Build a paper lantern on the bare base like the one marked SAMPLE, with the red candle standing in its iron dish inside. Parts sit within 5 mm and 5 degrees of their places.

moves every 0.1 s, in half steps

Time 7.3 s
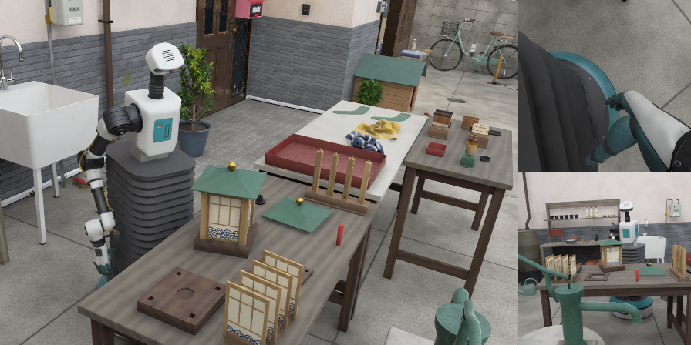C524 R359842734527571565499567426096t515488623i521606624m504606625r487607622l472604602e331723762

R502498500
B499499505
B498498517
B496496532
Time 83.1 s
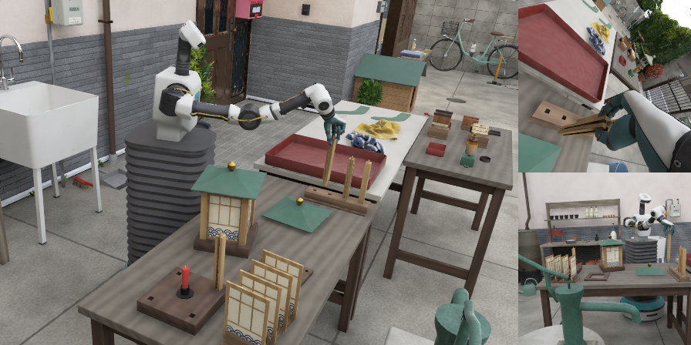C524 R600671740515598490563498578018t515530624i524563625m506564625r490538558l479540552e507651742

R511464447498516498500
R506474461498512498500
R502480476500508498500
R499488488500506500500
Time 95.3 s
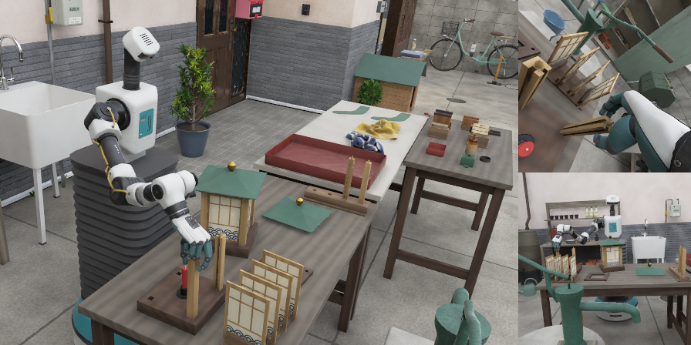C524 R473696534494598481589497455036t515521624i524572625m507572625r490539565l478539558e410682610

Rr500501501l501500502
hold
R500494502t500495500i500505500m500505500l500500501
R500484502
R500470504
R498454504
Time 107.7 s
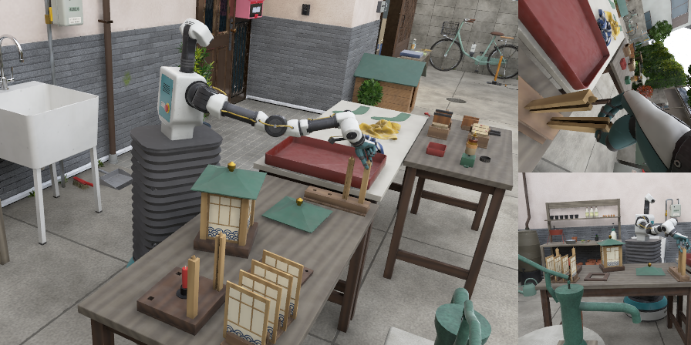C524 R642696739543588481543498590019t515529624i524563625m507563625r491538558l479541552e536660747

R492448503
R492440501500502500500
R492430501500504500500
R492428501500506500500
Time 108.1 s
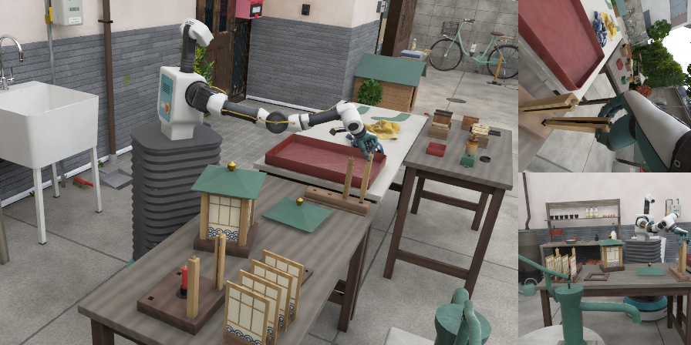C524 R642685739543588481544498590019t515529624i524563625m507563625r491538558l479541552e537655747

R492436503
R492450503498498500500
R494470503
R494484503500496500500
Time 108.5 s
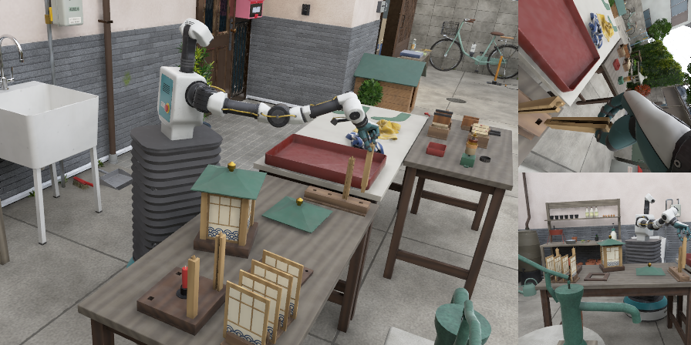C524 R641675739543588480544499590019t515529624i524563625m507563625r491538558l479541552e539648749

hold
hold
hold
B500500496
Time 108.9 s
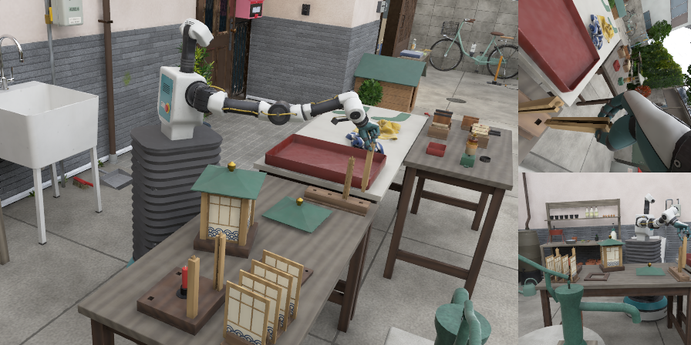C524 R642675739543588481543499590019t515529624i524563625m507563625r491538558l479541552e539646749

B499498485
B497497470
R492496497 B495495455
B493494443
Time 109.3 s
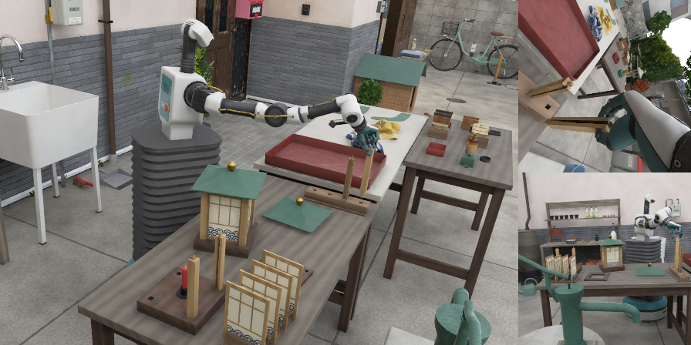C524 R636675721541588477551499586019t515529624i524563625m507563625r491538558l479541552e534646739

B492493435
B492493430
B493493430
B493493435
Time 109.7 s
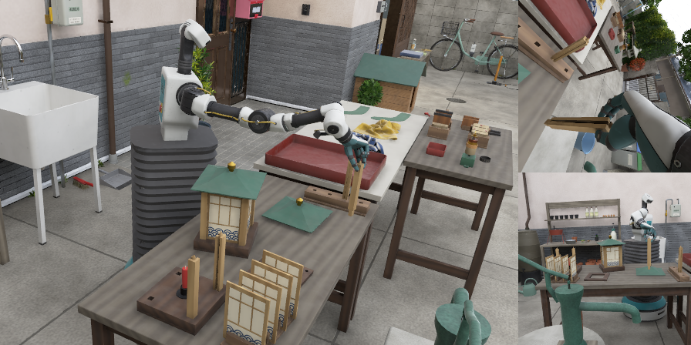C524 R613675675536588469567498574019t515529624i524563625m507563625r491538558l479541552e517646714

B494494444
B495495454
B497497468
B498499484
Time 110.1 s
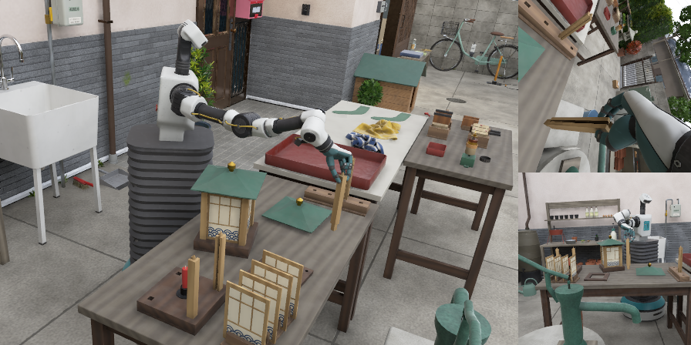C524 R593675648531588465577498564019t515529624i524563625m507563625r491538558l479541552e504646700

B499499491
B499497483
B499495467
B498493451
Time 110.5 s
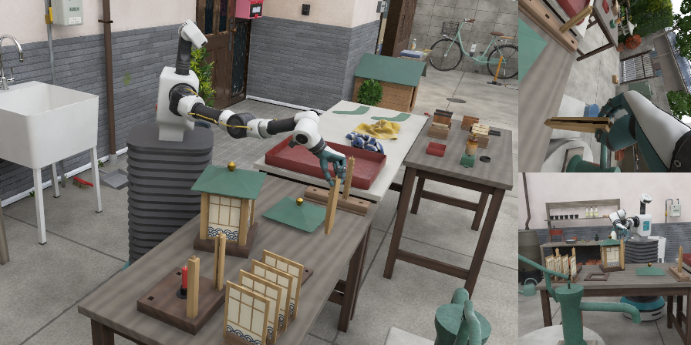C524 R585675638529588463580499559019t515529624i524563625m507563625r491538558l479541552e498646694

B497492440
B496491433
B496490429
B496490431
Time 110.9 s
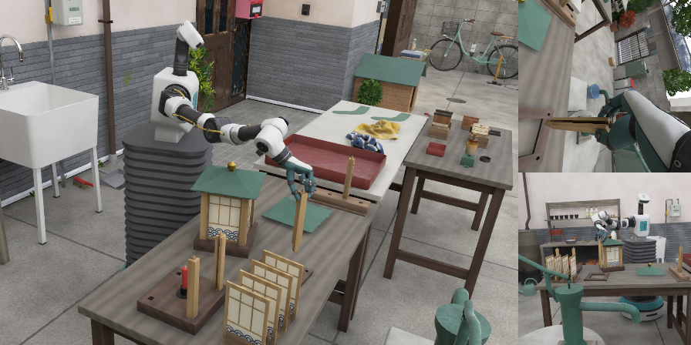C524 R549675605521588458590498543019t515529624i524563625m507563625r491538558l479541552e476646678

B496491436
B497493446
B498494458
B499496473
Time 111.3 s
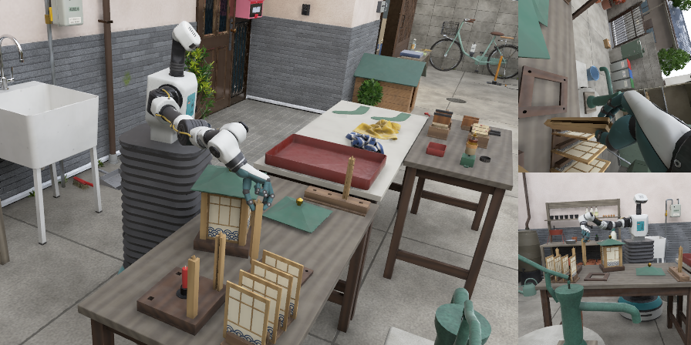C524 R515675583514588455596498527019t515529624i524563625m507563625r491538558l479541552e455646667

hold
hold
hold
hold
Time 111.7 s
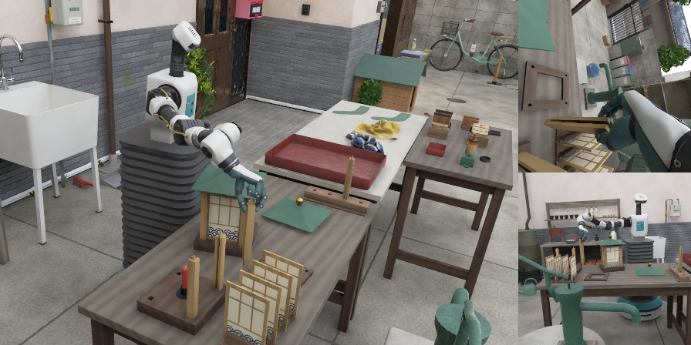C524 R512675581513588455597499525019t515529624i524563625m507563625r491538558l479541552e453646666

hold
hold
hold
hold
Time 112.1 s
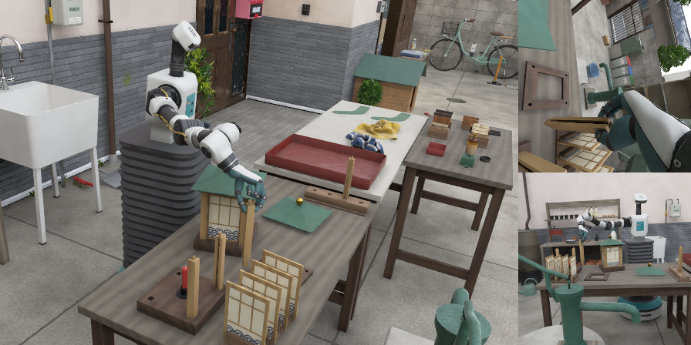C524 R511675581513588455597498525019t515529624i524563625m507563625r491538558l479541552e452646666

hold
R493488509500502500500
R487478509500504500500
R479468510500508500500
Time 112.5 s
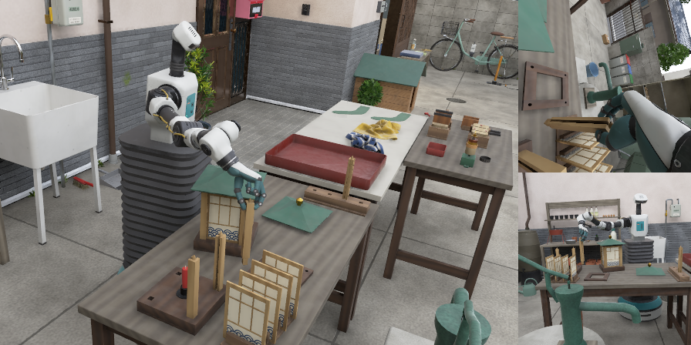C524 R511673581513588455597498524019t515529624i524563625m507563625r491538558l479541552e452648666

R471458515500510500500
R460444522500514500500
R447430529500520500500
R429422531500526500500
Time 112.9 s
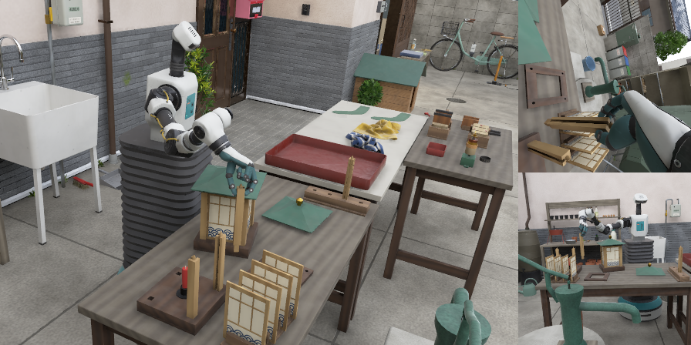C524 R501661585507588453599499512019t515529624i524563625m507563625r491538558l479541552e445656664

R412418525502530500500
R394426506502536500500
R384440485502542500500
R383462459500546500500
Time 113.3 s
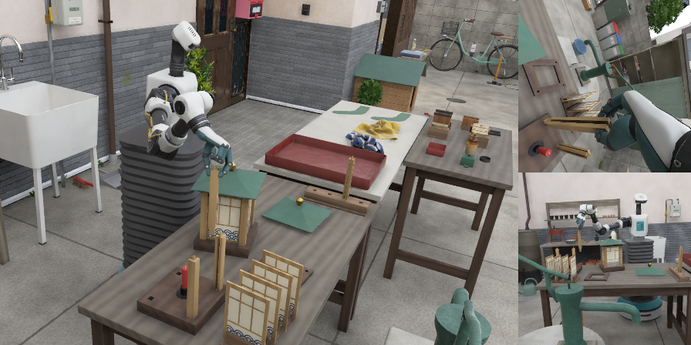C524 R480648584495589454599498486019t515529624i524563625m507563625r491538558l479541552e431658659

R387482439498548500500
R396506424498544502500
R402526419498536502500
R412548422498522502500
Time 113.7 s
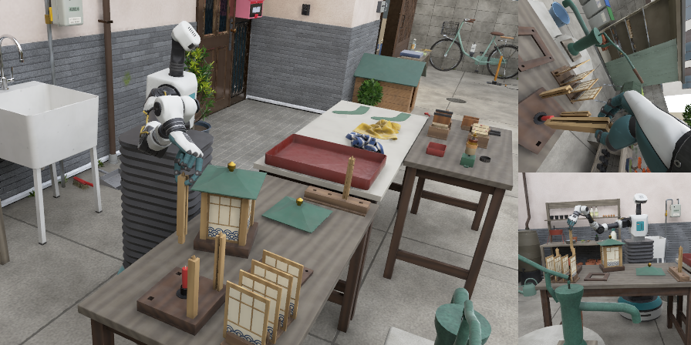C524 R458651568481588457591499458019t515529624i524563625m507563625r491538558l479541552e423654657

R417566428498512502500
R428580439
R439588450500500500500
R452588463
